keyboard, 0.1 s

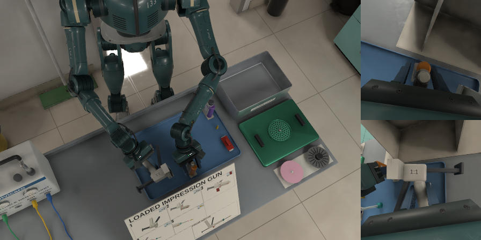R -18 1390 398, 53 79 -32, -72 22 -66, 25. L 147 1417 407, 30 85 -44, -82 0 -57, 50. Base. Camera 1471, 6 91 40, 100 -7 0

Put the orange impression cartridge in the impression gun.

R> x25 L> x40
